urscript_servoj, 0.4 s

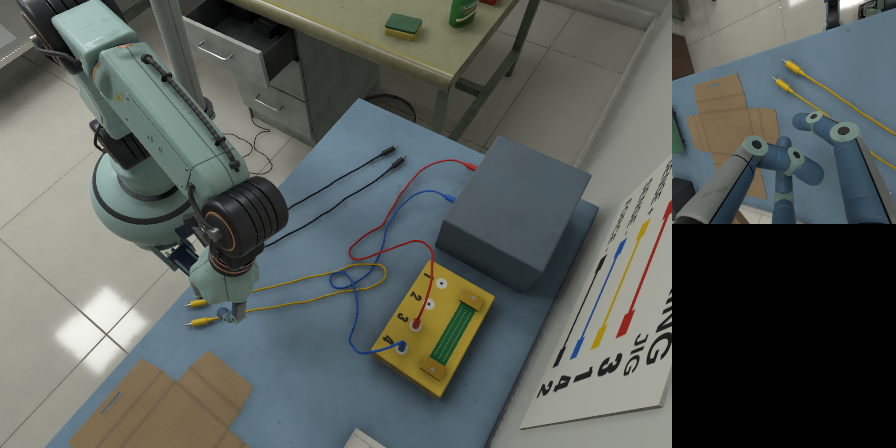R joints 12 8 89 -19 84 -55, 407 -170 118, -29 -32 -90, 61 67 -43, 28, tips 0 28 103, 17 10 147, -17 9 147. Torso joints 55. Base. Camera 723 -209 744, -33 37 -87, 81 58 -6
servoj([0.2084, 0.1401, 1.5494, -0.3328, 1.4589, -0.9659])
rq_move(204)
set_thumb([0.000, 0.028, 0.103])
set_index([0.017, 0.010, 0.147])
set_middle([-0.017, 0.009, 0.147])
set_torso([0.055])
set_base([0.000, 0.000, 0.0000])

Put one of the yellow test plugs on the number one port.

servoj([0.1446, 0.2398, 1.6928, -0.5092, 1.3902, -0.7771])
set_middle([-0.017, 0.010, 0.147])
set_base([0.000, 0.000, -0.0005])
